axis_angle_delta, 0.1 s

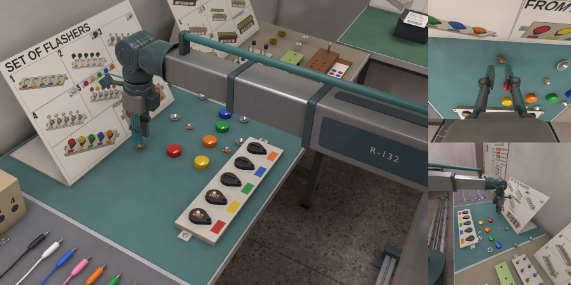R 780 -64 49, 0 0 -100, 10 -100 0, 20. Camera 213 649 771, 35 -69 -63, -86 -50 6

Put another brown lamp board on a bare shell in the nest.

position: 1.1 -0.3 -0.6; rotation: -0.04 -0.22 0.97 1.2
